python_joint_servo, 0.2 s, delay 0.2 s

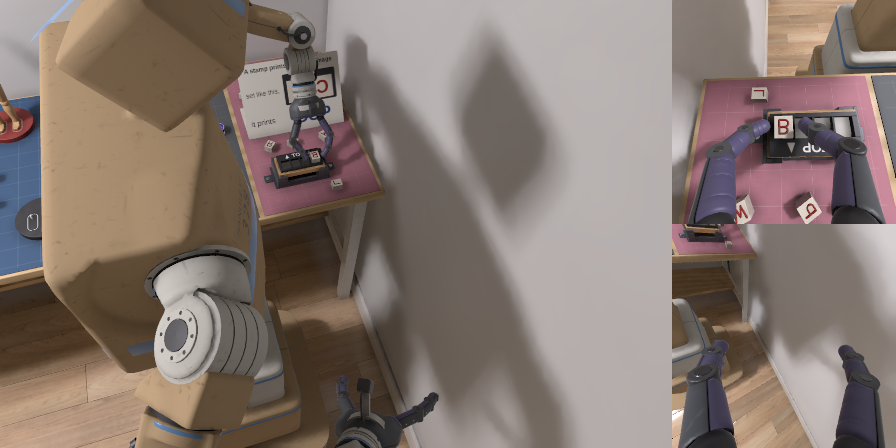R joints -53 48 48 141 -57 1 126, 254 -319 259, 55 53 -64, 82 -51 27, 126, tips 0 -74 146, 0 74 147. L joints 39 54 -58 63 -67 18 88, 335 347 73, 1 -60 -80, -100 -1 0, 32, tips 0 25 146, 0 -24 146. Torso joints 644. Base. Camera 57 -499 1090, 22 51 -83, 95 -30 6
right.servo_j([-0.930, 0.838, 0.833, 2.467, -0.990, 0.009, 2.194])
right.gripper.move(0.126)
right.move_thumb(0.000, -0.074, 0.146)
right.move_index(0.000, 0.074, 0.147)
left.servo_j([0.674, 0.938, -1.004, 1.101, -1.177, 0.317, 1.529])
left.gripper.move(0.032)
left.move_thumb(0.000, 0.025, 0.146)
left.move_index(0.000, -0.024, 0.146)
torso.move(0.644)
base.move(0.000, 0.000, 0.000)

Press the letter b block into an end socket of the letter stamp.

left.servo_j([0.677, 0.940, -1.003, 1.103, -1.181, 0.317, 1.529])
left.gripper.move(0.017)
left.move_thumb(0.000, 0.016, 0.146)
left.move_index(0.000, -0.017, 0.146)
